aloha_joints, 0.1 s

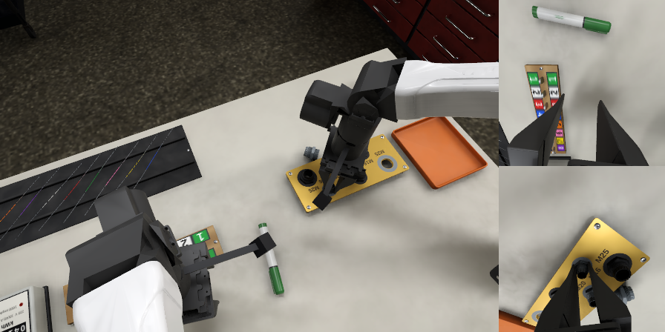R joints 32 33 82 65 90 84, 381 -47 34, 0 0 -100, 79 61 0, 19. L joints 2 3 106 71 90 72, 332 246 102, 0 -1 -100, -94 34 -1, 51. Camera 241 217 612, 42 -23 -88, -52 -85 -3
[0.038, 0.055, 1.846, 1.236, 1.562, 1.263, 0.68, 0.560, 0.572, 1.434, 1.134, 1.571, 1.471, 0.25]

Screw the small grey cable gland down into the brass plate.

[0.037, 0.055, 1.846, 1.238, 1.559, 1.262, 0.68, 0.565, 0.533, 1.496, 1.101, 1.577, 1.648, 0.12]
